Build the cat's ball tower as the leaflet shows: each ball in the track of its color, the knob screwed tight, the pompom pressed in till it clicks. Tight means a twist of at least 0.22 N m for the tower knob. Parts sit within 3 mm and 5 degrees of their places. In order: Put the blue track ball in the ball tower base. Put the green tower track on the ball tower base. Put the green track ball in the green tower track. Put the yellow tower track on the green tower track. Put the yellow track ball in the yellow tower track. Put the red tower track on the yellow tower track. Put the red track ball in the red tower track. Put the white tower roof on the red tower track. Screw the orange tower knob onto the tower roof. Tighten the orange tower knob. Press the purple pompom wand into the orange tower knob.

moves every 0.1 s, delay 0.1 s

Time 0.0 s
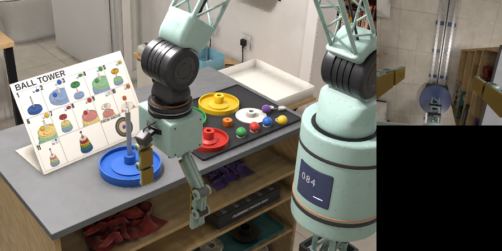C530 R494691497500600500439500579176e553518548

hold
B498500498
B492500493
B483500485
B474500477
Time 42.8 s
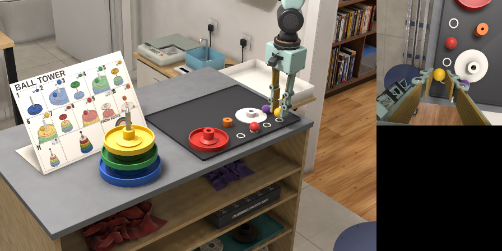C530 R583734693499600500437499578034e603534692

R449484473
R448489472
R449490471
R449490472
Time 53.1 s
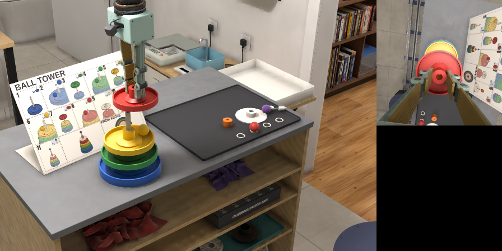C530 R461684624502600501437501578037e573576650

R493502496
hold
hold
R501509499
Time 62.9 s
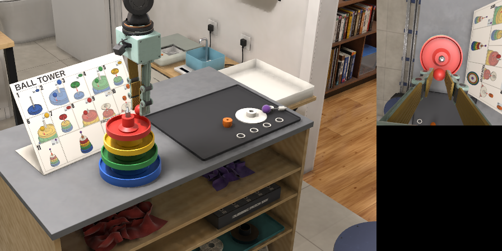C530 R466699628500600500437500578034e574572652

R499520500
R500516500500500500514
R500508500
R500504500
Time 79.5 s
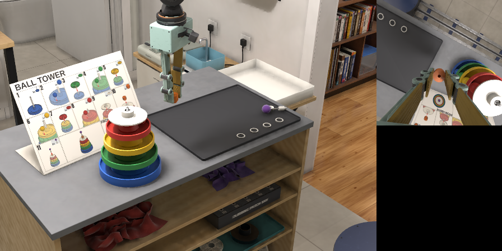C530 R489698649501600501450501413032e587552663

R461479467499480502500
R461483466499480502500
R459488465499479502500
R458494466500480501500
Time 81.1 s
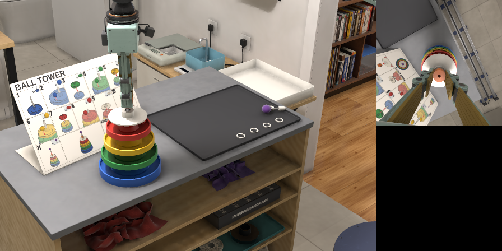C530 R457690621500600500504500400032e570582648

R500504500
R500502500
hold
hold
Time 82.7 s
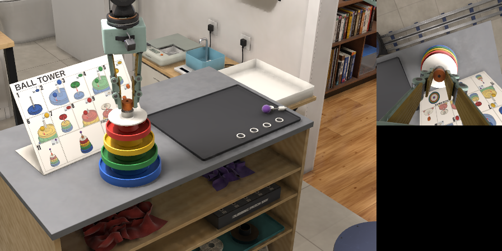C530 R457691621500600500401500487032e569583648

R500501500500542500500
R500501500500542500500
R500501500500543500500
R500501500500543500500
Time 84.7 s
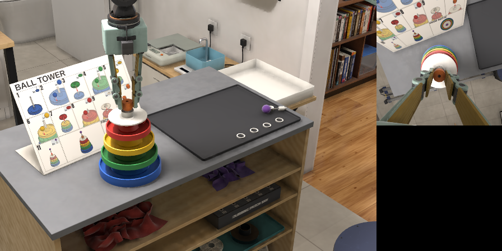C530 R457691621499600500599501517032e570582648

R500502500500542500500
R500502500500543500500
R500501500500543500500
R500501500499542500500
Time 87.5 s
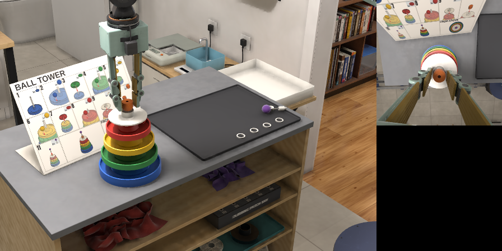C530 R457692621500600500584500554043e570582648

R500501500500458500500
R500500500500458500500
R500499500500457500500
R500500500500458500500
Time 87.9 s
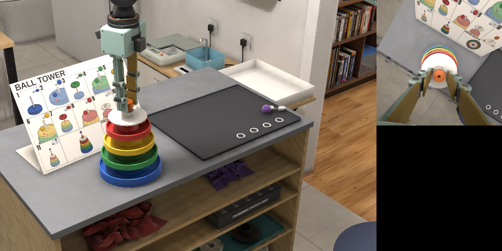C530 R457692621500600500537500593043e570582648

R500501500500458500500
R500500500500457500500
R500500500500458500500
R500500500500458500500
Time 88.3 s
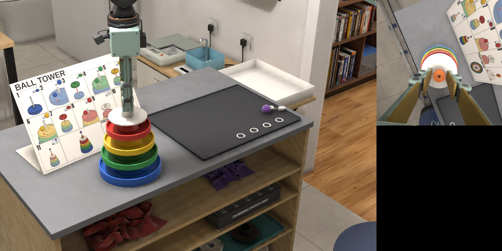C530 R457692621500600500476500597043e570582648

R500500500500458500500
R500500500500457500500
R500500500500457500500
R500500500500458500500
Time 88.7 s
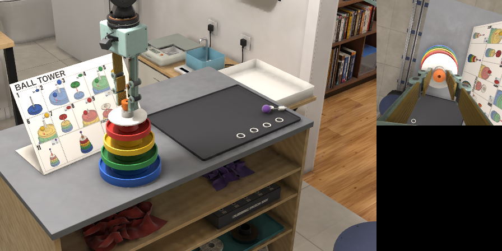C530 R457692621500600500424500565043e569582648

R500500500500458500500
R500500500500458500500
R500500500500458500500
R500500500500458500500
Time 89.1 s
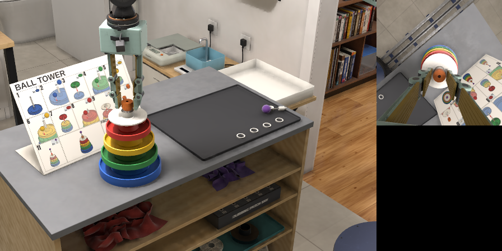C530 R457692621500600500400500509043e569583648

R500500500500457500500
R500499500500457501500
R500500499500458501500
R500500500500458500500
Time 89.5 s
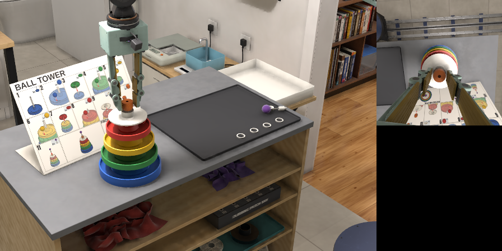C530 R457692621500600500414500449043e569582648

R500501500500458500500
R500501500500458500500
R500499500500457500500
R500499500500457500500
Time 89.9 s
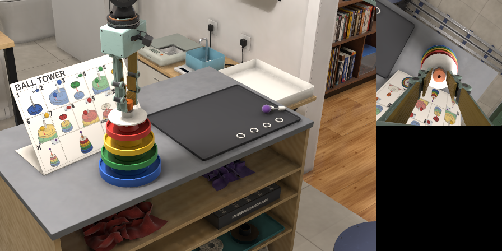C530 R457692621500600500459500409043e570582648

R500500500500467500500
R500500500500484500500
R500500500500496500500
hold
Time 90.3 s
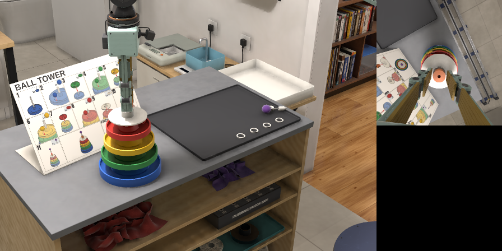C530 R457692621500600500504500400043e570582648

R500500500500501500460
R500500500500501500460
R500501500500500500460
R500500500500500500466
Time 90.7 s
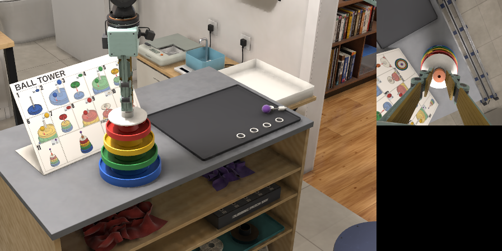C530 R457692621500600500504500400033e570582648

hold
hold
hold
hold
R500500500500517500500
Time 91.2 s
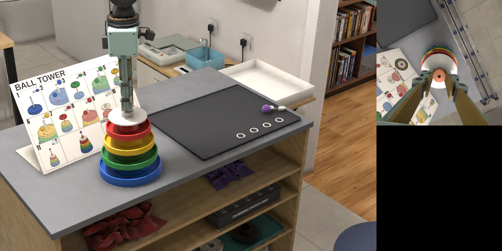C530 R457692621500600500504500400032e570582648

R500500500500534500500
R500500500500543500500
R500500500500543500500
R500500500500542500500
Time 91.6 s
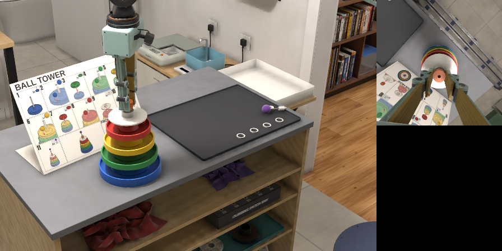C530 R457692621500600500465500406032e570582648

R500500500500542500500
R500500500500542500500
R500500500500542500500
R500500500500543500500
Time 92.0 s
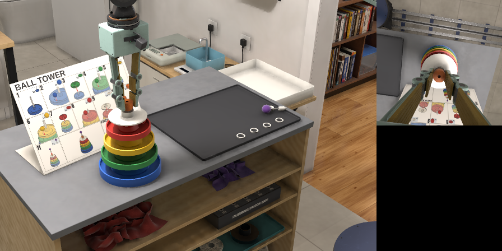C530 R457692621500600500417500444032e570582648

R500500500500543500500
R500500500500542500500
R500500500500543500500
R500500500500543500500
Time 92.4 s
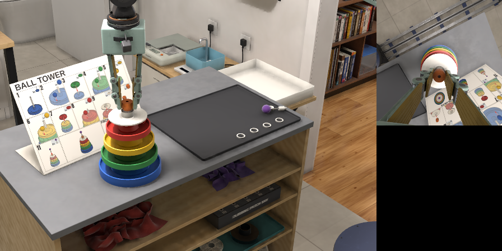C530 R457692621500600500400500502032e570582648

R500500500500542500500
R500500500500542500500
R500500500500542500500
R500500500500543500500
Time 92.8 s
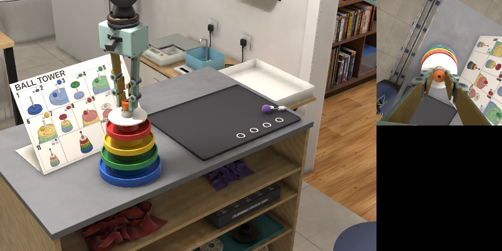C530 R457692621500600500420500560032e570582648

R500500500500543500500
R500500500500542500500
R500500500500543500500
R500500500500543500500
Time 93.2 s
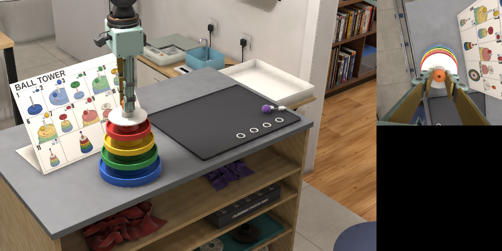C530 R457692621500600500470500595032e570582648

R500500500500542500500
R500500500500542500500
R500500500500542500500
R500500500500542500500
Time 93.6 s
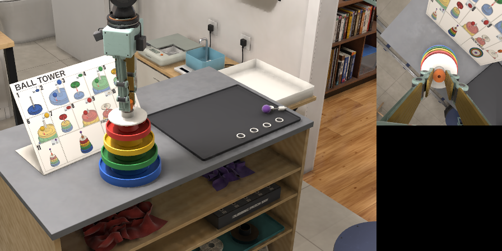C530 R457692621500600500531500595032e569583648

R500500500500542500500
R500500500500543500500
R500500500500543500500
R500500500500543500500
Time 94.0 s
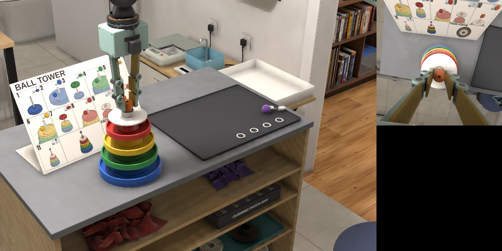C530 R457692621500600500581500559032e569583648

R500500500500542500500
R500500500500542500500
R500500500500542500500
R500500500500543500500
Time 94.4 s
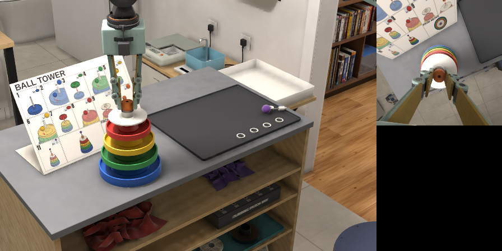C530 R457692621500600500600500502032e569583648

R500500500500543500500
R500500500500542500500
R500500500500542500500
R500500500500543500500
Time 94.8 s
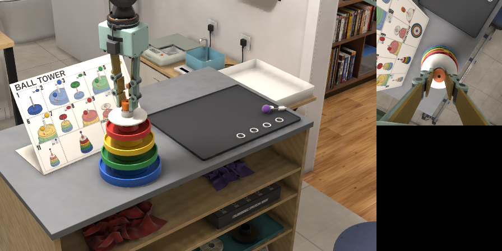C530 R457692621500600500582500443032e569583648

R500500500500540500500
R500500500500525500500
R500500500500509500500
hold
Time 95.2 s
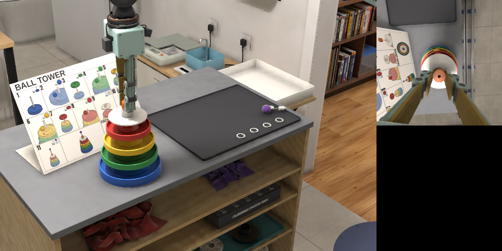C530 R457692621500600500542500409032e569583648

hold
R500500500500500500510
hold
hold
hold
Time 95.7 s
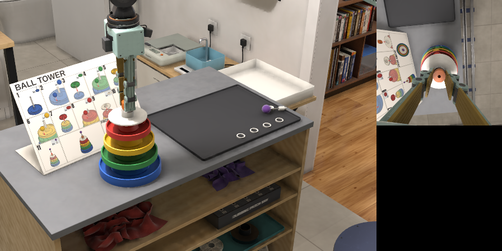C530 R457692621500600500541500409037e569583648

hold
hold
R500500500500497500500
R500500500500483500500
R500500500500467500500
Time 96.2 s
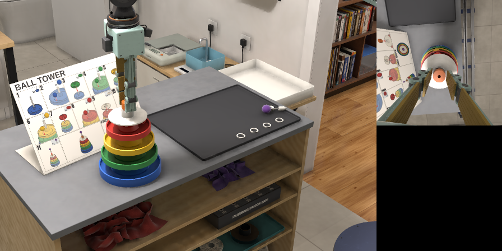C530 R457692621500600500545500411043e569583648

R500500500500459500500
R500500500500457500500
R500500500500457500500
R500500500500458500500
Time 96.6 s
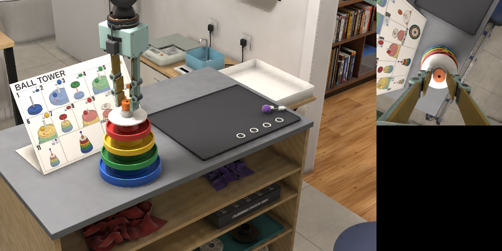C530 R457692621500600500587500451043e569583648

R500500500500458500500
R500500500500458500500
R500500500500457500500
R500500500500458500500
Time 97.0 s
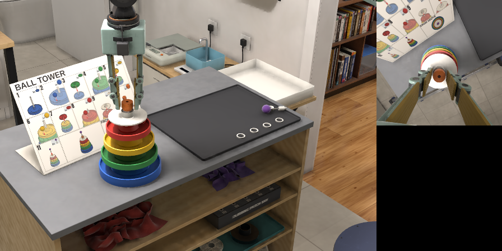C530 R457692621500600500599500510043e570582648

R500500500500458500500
R500500500500458500500
R500500500500457500500
R500500500500457500500
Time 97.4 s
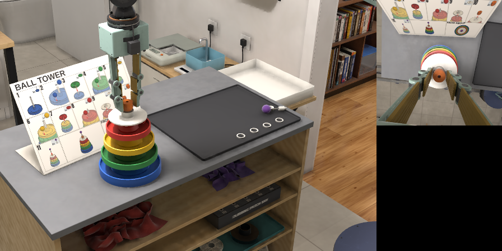C530 R457692621500600500575500566043e570582648

R500500500500458500500
R500500500500458500500
R500500500500458500500
R500500500500458500500
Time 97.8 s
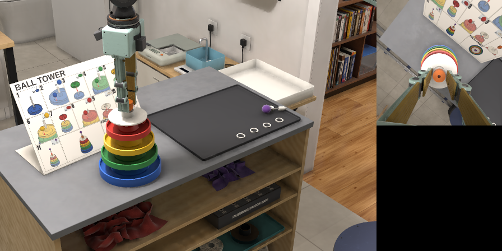C530 R457692621500600500522500598043e570582648

R500500500500458500500
R500500500500457500500
R500500500500457500500
R500500500500457500500
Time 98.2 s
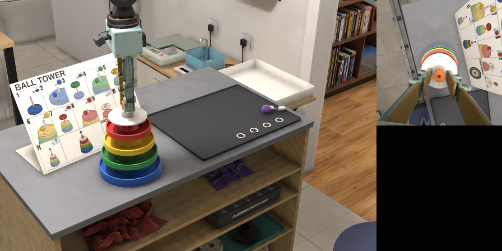C530 R457692621500600500461500592043e569583648

R500500500500458500500
R500500500500458500500
R500500500500458500500
R500500500500458501500
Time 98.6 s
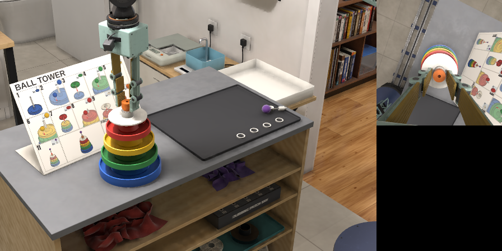C530 R457692621501600500415501552043e569583648

R500500499500458501500
R500499500500458500500
R500500500500457500500
R500501500500458500500
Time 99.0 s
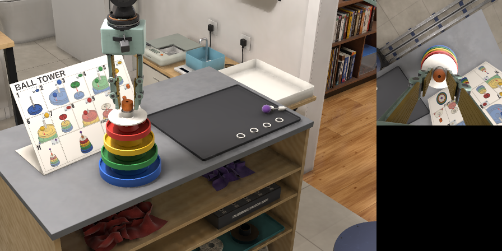C530 R457692621500600500400500493043e570582648

R500500500500458500500
R500500500500458500500
R500500500500458500500
R500499500500457500500
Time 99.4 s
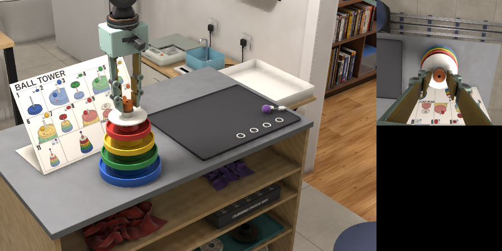C530 R457692621500600500423500437043e569583648

R500500500500457500500
R500501500500457500500
R500500500500458500500
R500500500500461500500
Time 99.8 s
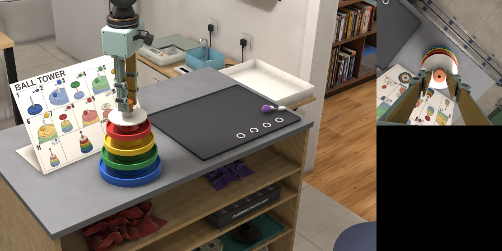C530 R457692621500600500475500403043e569583648

R500500500500475500500
hold
R500500500500499500500
R500500500500500500460
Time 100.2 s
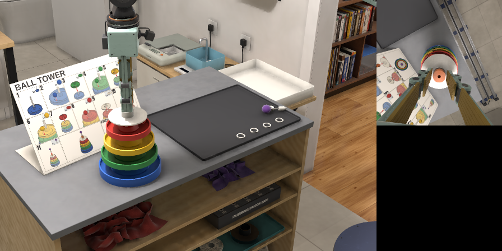C530 R457692621500600500504500400043e569583648

R500500500500500500460
R500500500500501500460
R500500500500501500466
hold
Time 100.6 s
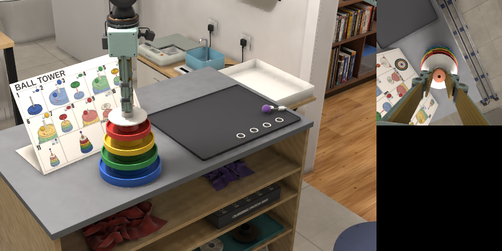C530 R457692621500600500504500400033e569583648

hold
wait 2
R500500500500517500500
R500500500500534500500
R500500500500542500500
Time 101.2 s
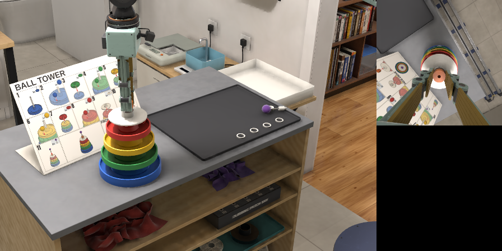C530 R457692621500600500488500401032e569583648

R500500500500542500500
R500500500500543500500
R500500500500543500500
R500500500500542500500
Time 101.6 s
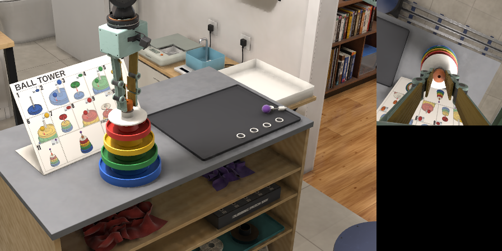C530 R457692621500600500432500426032e569583648

R500500500500542500500
R500500500500543500500
R500500500500543500500
R500500500500542500500
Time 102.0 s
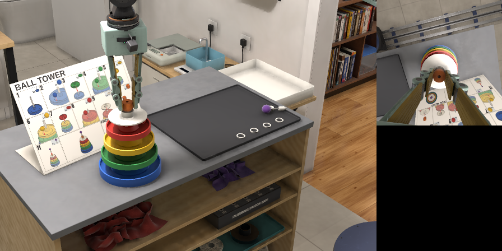C530 R457692621500600500402500480032e569583648

R500500500500542500500
R500500500500543500500
R500500500500543500500
R500500500500542500500
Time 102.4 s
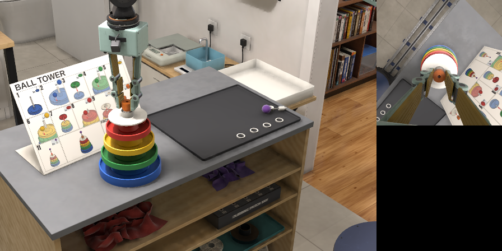C530 R457692621500600500409500540032e569583648

R500500500500542500500
R500500500500542500500
R500500500500542500500
R500500500500543500500
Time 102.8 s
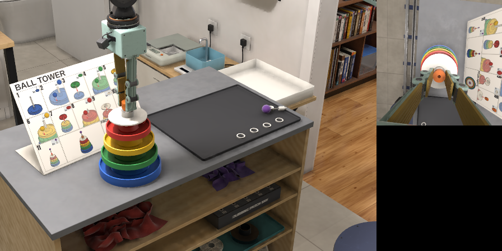C530 R457692621500600500448500586032e569582648

R501500500500543500500
R501500500500543500500
R501500500500543500500
R500500500500542500500
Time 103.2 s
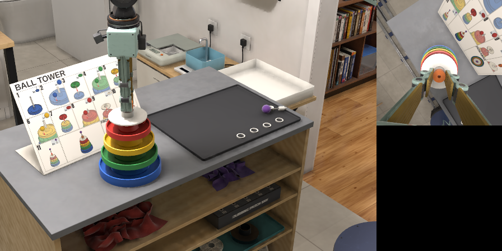C530 R457692621500600500509500600032e570582648

R500500500500542500500
R500500500500542500500
R500500500500542500500
R500500500500543500500
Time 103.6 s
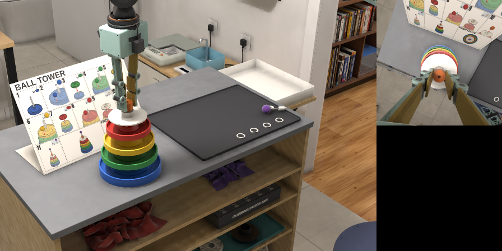C530 R457692621500600500565500576032e570582648

R500500499500543500500
R500500499500542500500
R500500500500542500500
R500500500500543500500
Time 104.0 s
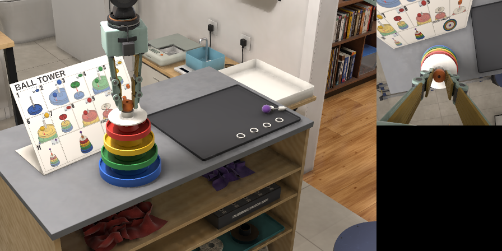C530 R457692621500600500597500525032e570582648

R500500500500543500500
R500500499499542500500
R500500499499542500500
R500500500500542500500
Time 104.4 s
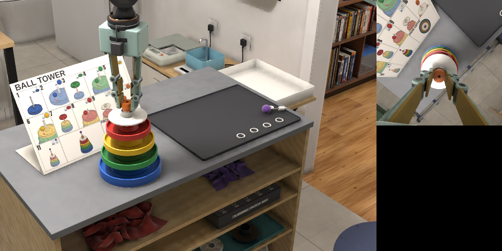C530 R457692621500600500593500463032e570582648

R500500500500542500500
R500500500500542500500
R500500499500540500500
R500500499500526500500
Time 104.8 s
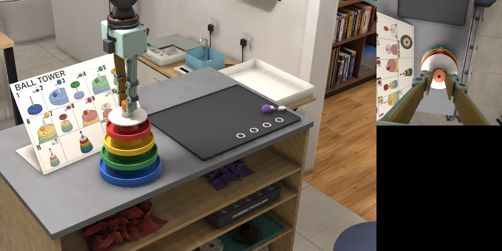C530 R457692621500600500555500416032e569583648

hold
hold
hold
R500500500500500500510
hold
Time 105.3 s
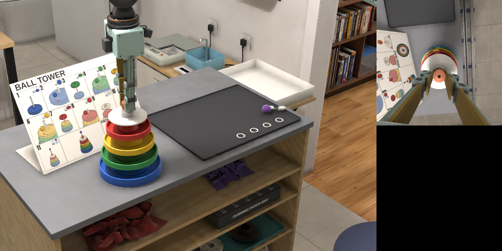C530 R457692621500600501541500409032e569583648

hold
hold
R500500500500490500500
R500500500500474500500
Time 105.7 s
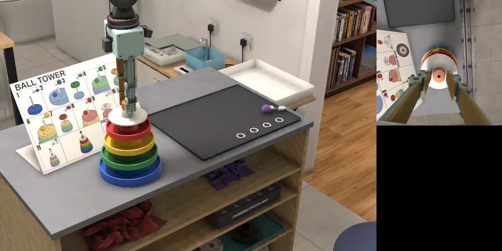C530 R457692621500600501541500409042e569583648

R500500500500462500500
R500500500499457500500
R500500500499457500500
R500500501500458500500
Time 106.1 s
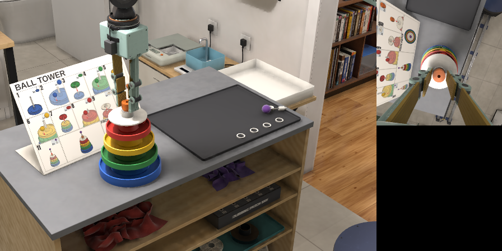C530 R457692621500600500578500438042e570583648

R500500500500458500500
R500500500500457500500
R500500500500457500500
R500500500500458500500
